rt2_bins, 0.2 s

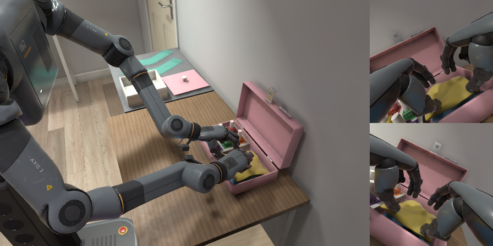R 644 -105 80, 40 36 -84, 84 23 50, 45, tips 17 16 123, 26 77 125, 6 77 124, -13 41 67. L 636 -33 79, 48 -22 -85, -87 -5 -48, 38, tips 17 -20 123, 26 -73 125, 6 -74 125, -13 -41 66. Base. Camera 378 -701 793, 12 77 -63, 98 -19 -5

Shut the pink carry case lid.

0 126 128 144 128 128 128 139 128 128 128 128 127 128 128 128 128 128 128 128 125 128 144 128 128 128 158 128 128 128 127 129 128 128 129 128 128 128 128 128 128 128
